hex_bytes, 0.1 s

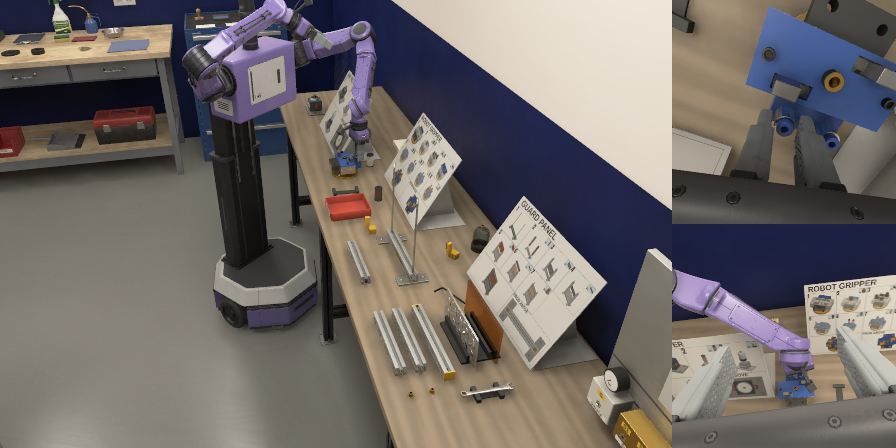R -49 579 2099, 79 57 23, 28 0 -96, 94. L 76 1054 2137, 0 100 1, -39 -1 92, 23. Base. Camera 1138, -1 54 84, 100 2 0

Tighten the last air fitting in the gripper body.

80080080080080080000080280F8047FB80453AC02800800800
